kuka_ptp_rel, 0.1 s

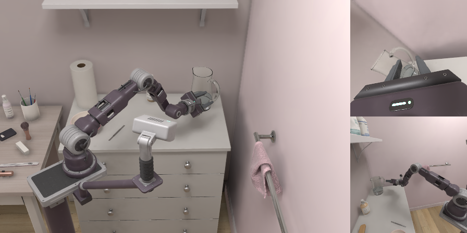R joints -5 66 1 88 -7 -50 37, 808 53 145, 95 20 -24, 3 -83 -56, 46. Camera -251 -1019 1211, 49 61 -62, 78 -62 1

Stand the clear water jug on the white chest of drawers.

PTP_REL {A1 0.04, A2 -0.12, A3 0.00, A4 0.20, A5 -0.04, A6 -0.08, A7 0.01}
